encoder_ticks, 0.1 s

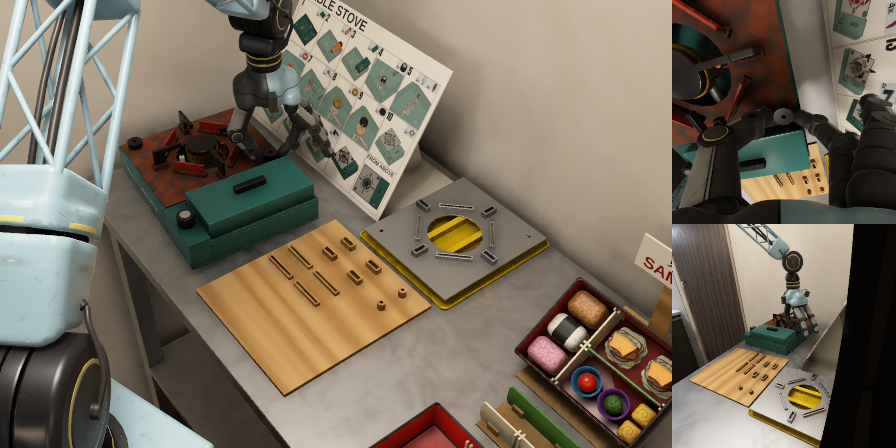R joints -30 51 -12 84 12 47 54, 773 284 95, -1 -1 -100, 76 -65 0, 27, tips 0 -26 176, 30 105 172, 0 24 177, -30 102 173. Torso joints 590. Camera -116 -457 969, 61 41 -68, 56 -83 1
1709,2629,1907,3005,2190,2581,2664,27,0,-26,176,30,105,172,0,24,177,-30,102,173,590

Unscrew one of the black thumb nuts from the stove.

1703,2630,1898,3006,2203,2580,2704,7,0,-18,173,30,114,165,0,12,174,-30,114,165,590
